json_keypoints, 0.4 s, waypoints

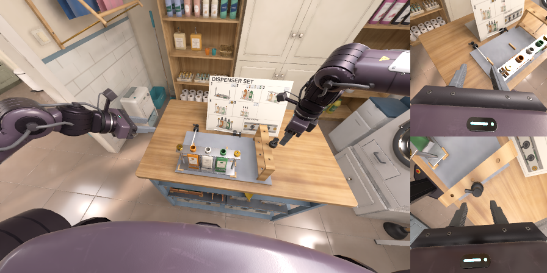R 489 -257 1092, 0 2 -100, 86 -52 -1, 48. L 453 275 1127, 58 -49 -65, -65 -76 -1, 50. Base. Camera 128 11 1512, 61 8 -79, 13 -99 0
{"right": {"points": [489.4, -259.7, 1211.5, 460.1, -239.9, 1091.9, 518.3, -275.0, 1091.1]}, "left": {"points": [383.0, 333.6, 1204.5, 430.3, 248.1, 1126.6, 475.5, 301.0, 1127.2]}, "base": [0.0, 0.0, 0.000]}

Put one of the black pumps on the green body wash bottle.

{"right": {"points": [496.5, -280.1, 1172.5, 462.8, -283.4, 1052.5, 529.7, -271.4, 1052.6]}, "left": {"points": [383.5, 334.0, 1204.9, 431.6, 248.3, 1127.8, 476.4, 301.5, 1127.9]}, "base": [0.1, 0.0, 0.000]}
